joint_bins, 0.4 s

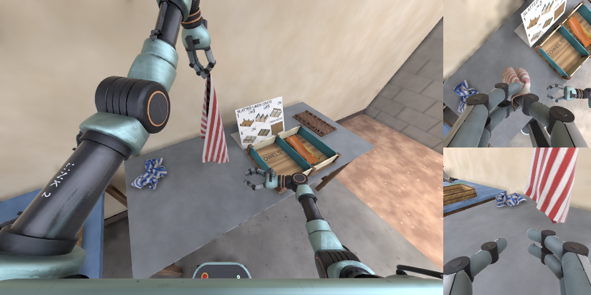R joints 8 14 72 87 -74 -5, 520 -133 185, 29 90 -31, 95 -31 0, 27, tips 0 -22 145, 12 21 147, -12 22 147. L joints 94 -14 33 6 -112 85, 694 60 634, 22 -14 -97, -37 -93 5, 0, tips 0 4 144, 12 -2 147, -12 1 145. Torso joints 872. Base. Head 0 48. Camera 131 0 852, 67 0 -74, 0 -100 0

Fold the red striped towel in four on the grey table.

128 128 128 128 128 128 54 128 128 128 128 128 128 128 128 128 127 128 129 128 128 207 0 128 128 128 128 128 128 128 128 128 128 128 128 128 128 128
